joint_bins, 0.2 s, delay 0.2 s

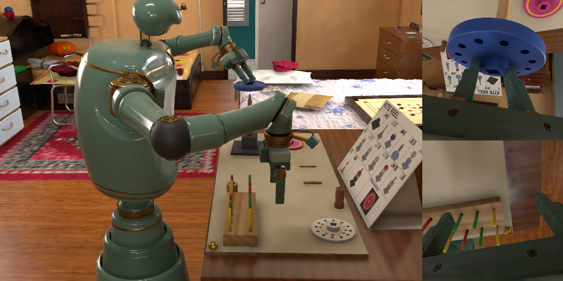R joints 93 66 -84 107 126 -113 75, 460 -348 180, 0 -1 -100, 6 -100 0, 110. L joints 115 102 -89 137 119 -73 22, 394 338 300, 56 -37 -74, 56 83 1, 34. Torso joints 310. Base. Camera 381 -1464 730, -7 93 -35, 100 7 -3

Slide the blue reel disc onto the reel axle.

128 128 128 128 128 128 128 255 127 128 126 128 126 130 127 0 128 128 128 128
